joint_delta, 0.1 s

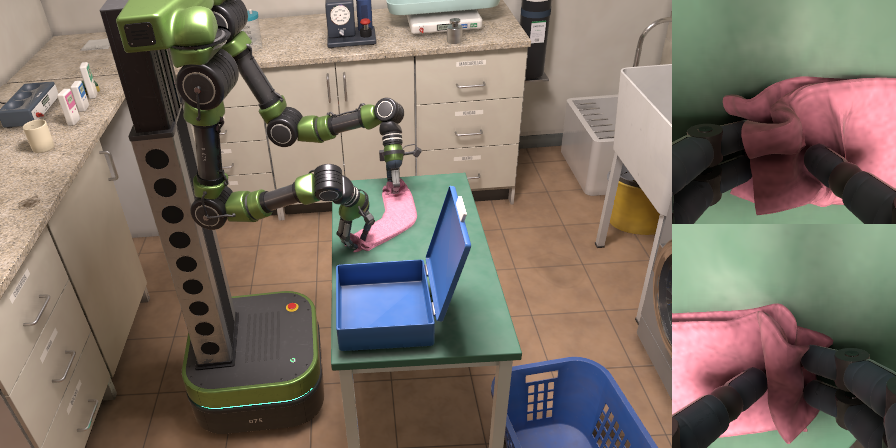R joints 16 -15 127 -150 83 -45, 403 -254 838, 2 1 -100, -84 -55 -2, 20, tips 0 -18 145, 12 19 146, -12 18 146. L joints -18 17 90 39 -92 114, 542 -8 838, 1 -2 -100, -3 -100 2, 28, tips 0 21 145, 12 -24 146, -12 -25 146. Torso joints 597. Camera 342 -1689 1928, 0 81 -58, 99 -6 -8

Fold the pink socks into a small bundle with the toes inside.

R492506491494497506493t500503501i500495500m500495500 L493502491499508502494t500497500i500504500m500505500
